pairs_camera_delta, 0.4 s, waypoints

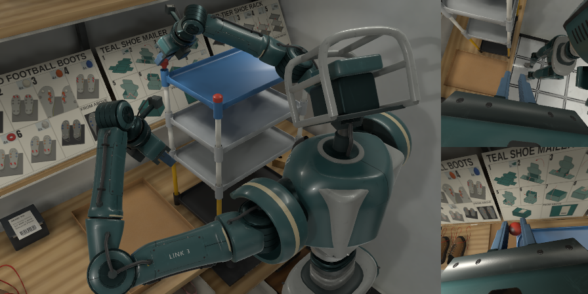R -174 -265 1225, -51 32 80, 65 -46 60, 25. L -131 28 985, 39 43 81, 66 48 -58, 18. Base. Camera 1127, -1 -80 -60

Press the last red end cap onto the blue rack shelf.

R: position x=-2 y=+20 z=+17 grip=-25 | L: position x=+0 y=+0 z=+0 | base forward=+0 left=+0 turn_left=+0.0
